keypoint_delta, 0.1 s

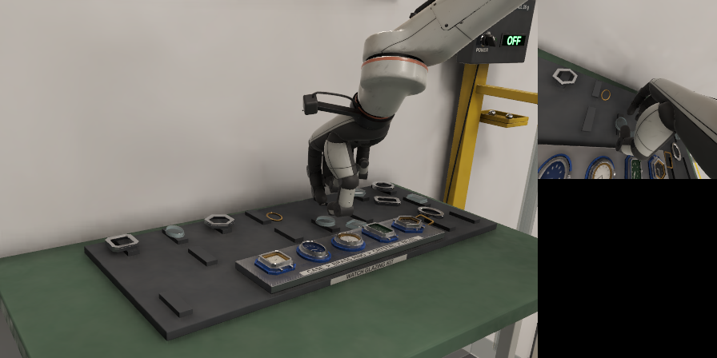R 118 328 880, 1 100 0, -28 1 96, 15, tips 24 41 155, 25 92 156, 9 61 106, -14 57 93, -30 56 84. Base. Camera 370, 2 30 95, 100 -5 0

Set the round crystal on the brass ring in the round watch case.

R499500500498501497495501505t500500500i500499500m500500500r500500500l500500500 B500500500
